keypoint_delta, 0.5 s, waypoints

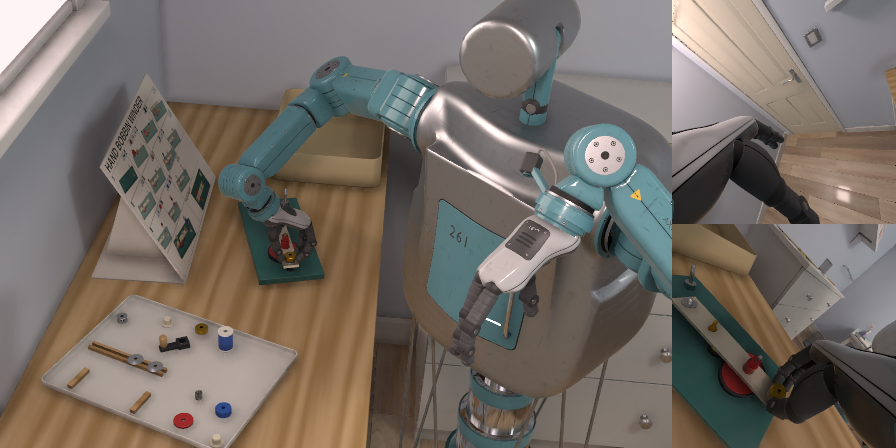R -39 1133 1597, 0 100 0, 94 0 34, 20, tips 15 29 125, 24 64 126, 6 64 126. L 215 684 838, 0 100 0, 76 0 65, 96, tips 15 12 123, 21 -106 124, 4 -106 125. Base. Camera 1188, 3 55 83, 100 -5 0

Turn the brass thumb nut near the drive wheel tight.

R499500501522501528481501470t501512496i499493497m500496498 L500500501
